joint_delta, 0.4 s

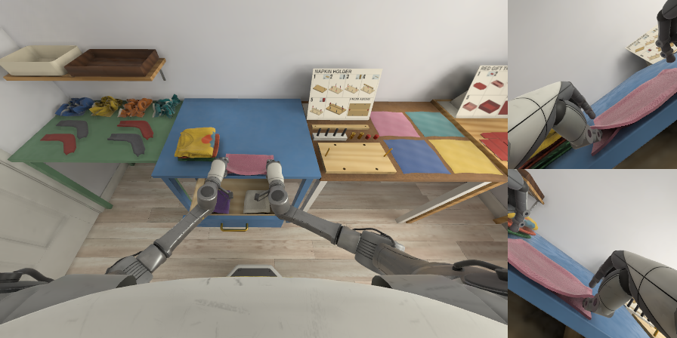R joints 19 24 -61 82 -61 -53 104, 628 -75 816, 67 2 -74, 74 2 67, 13, tips 15 30 134, 17 71 136, 7 48 80, -11 43 71. L joints 7 20 -35 82 -74 -23 100, 641 138 816, 67 -9 -74, -73 11 -67, 12, tips 15 -30 134, 16 -70 135, 7 -47 80, -11 -44 72. Torso joints 811. Base. Head 0 54. Camera 127 0 1500, 58 0 -81, 0 -100 0

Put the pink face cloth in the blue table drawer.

R483506499521493492494501t501500500i500500500m500500500r500500500 L477507500525495497497501t500500500i500498500m500500500r500501500 B500500500
